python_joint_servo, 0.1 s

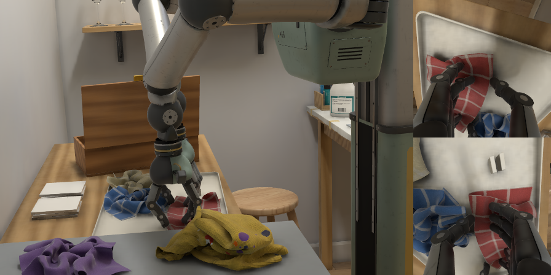R joints 97 10 -127 107 -53 -2 26, 414 -39 26, -4 2 -100, -93 38 4, 26, tips 0 -23 145, 23 21 147, 0 21 146, -23 21 146. L joints 96 21 -126 105 -57 -1 -6, 451 110 28, -4 0 -100, 100 3 -4, 27, tips 0 23 145, 23 -44 154, 0 -21 146, -23 -47 155. Torso joints 716. Base. Camera 666 1471 511, -21 -95 -22, -97 22 -5
right.servo_j([1.690, 0.182, -2.213, 1.873, -0.920, -0.028, 0.448])
right.gripper.move(0.026)
right.move_thumb(0.000, -0.023, 0.145)
right.move_index(0.023, 0.021, 0.147)
right.move_middle(0.000, 0.021, 0.146)
right.move_ring(-0.023, 0.021, 0.146)
left.servo_j([1.677, 0.363, -2.197, 1.840, -0.987, -0.021, -0.112])
left.gripper.move(0.027)
left.move_thumb(0.000, 0.023, 0.145)
left.move_index(0.023, -0.044, 0.154)
left.move_middle(0.000, -0.021, 0.146)
left.move_ring(-0.023, -0.047, 0.155)
torso.move(0.716)
base.move(0.000, 0.000, 0.000)

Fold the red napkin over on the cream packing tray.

right.servo_j([1.678, 0.186, -2.204, 1.868, -0.929, -0.036, 0.441])
right.move_thumb(0.000, -0.022, 0.145)
left.servo_j([1.662, 0.365, -2.192, 1.835, -0.990, -0.036, -0.116])
left.move_index(0.023, -0.039, 0.154)
left.move_ring(-0.023, -0.044, 0.155)
